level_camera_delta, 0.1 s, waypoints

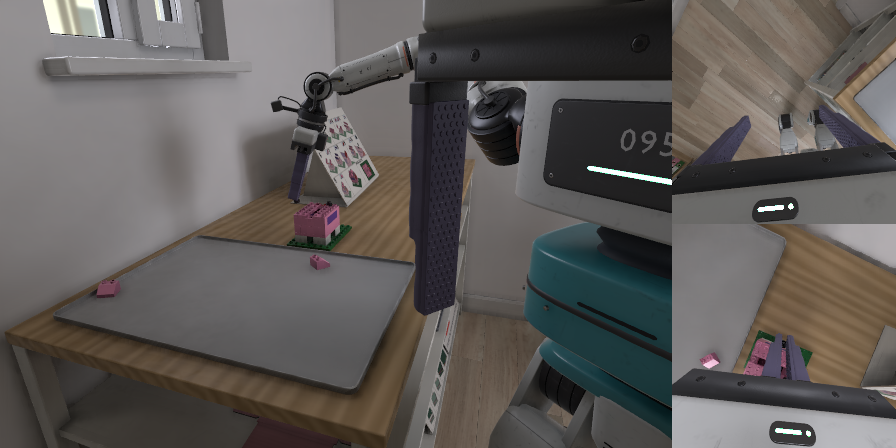R -111 273 987, -28 96 3, 10 0 99, 8. L 88 122 159, 0 100 0, -48 0 88, 128. Base. Camera 386, -1 34 94, 100 3 0

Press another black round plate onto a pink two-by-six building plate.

R544501518500500499492 L500500499500500500500 B500500500
